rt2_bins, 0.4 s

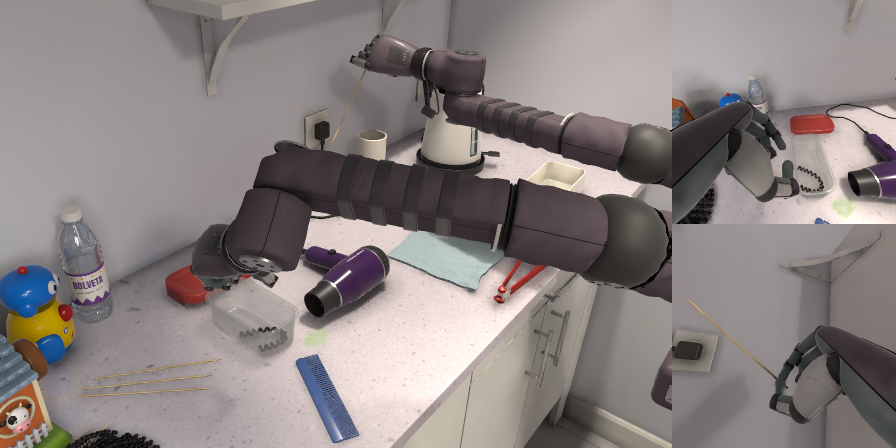R 927 21 312, 87 -42 -27, 49 80 35, 0, tips 19 34 122, 18 45 123, 7 38 65, -10 36 57, -23 35 52. L 676 601 176, 19 -48 -86, -97 -23 -9, 6, tips 16 -26 121, 16 -59 123, 7 -35 80, -9 -32 70, -22 -32 63. Camera 109 1072 689, 56 -66 -51, -76 -65 0

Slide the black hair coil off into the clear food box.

0 150 89 140 88 114 133 254 128 128 128 128 128 128 128 128 128 128 128 128 128 128 128 128 128 128 128 128 128 240 128 128 128 128 128 128 128 128 128 128 128 128 128 128 128
